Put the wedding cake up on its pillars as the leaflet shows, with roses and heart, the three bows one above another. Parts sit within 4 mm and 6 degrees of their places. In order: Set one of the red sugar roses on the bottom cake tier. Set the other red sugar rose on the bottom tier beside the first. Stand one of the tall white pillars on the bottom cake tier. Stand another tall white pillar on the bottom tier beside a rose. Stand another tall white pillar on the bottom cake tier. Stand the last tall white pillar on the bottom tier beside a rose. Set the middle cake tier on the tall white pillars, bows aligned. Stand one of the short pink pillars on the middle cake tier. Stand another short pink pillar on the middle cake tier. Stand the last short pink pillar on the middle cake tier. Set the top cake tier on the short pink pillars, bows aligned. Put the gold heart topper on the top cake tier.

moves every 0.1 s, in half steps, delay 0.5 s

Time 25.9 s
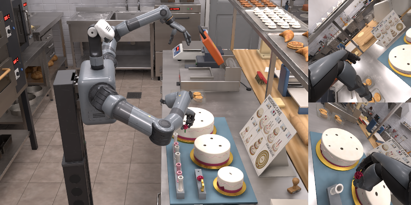C526 R539739666499600499578501563023t517526624i525565624m506565625r486542556e505686560 L539662791499600500401499515096t517513622i529394623m506393625r482393621e435644774

R480486603502488500500e507500596
R478488603502488498500e499500596
R477490601502490498500e493496595
R481504587502490500500e491492585
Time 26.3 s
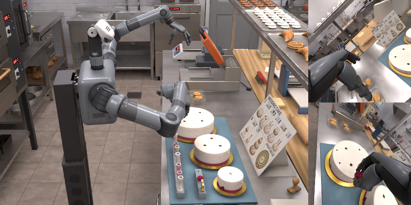C526 R535737689500600499572501569023t517526624i525565624m506565625r486543556e513689580 L538662791499600500401500515096t517513622i529394623m506393625r482393621e435644774

R486518567500492500500e493482564
R494524536e496486536
R501522512
R502518500
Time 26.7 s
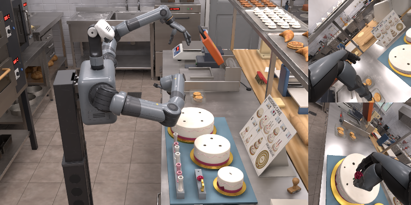C526 R530734712500600500566500575023t517526624i525565624m506565625r486543556e515688601 L539662791499600500401500515096t517513622i529394623m506393625r482393621e435644774

R500512498502500500500
hold
R498502500
Rt502511497
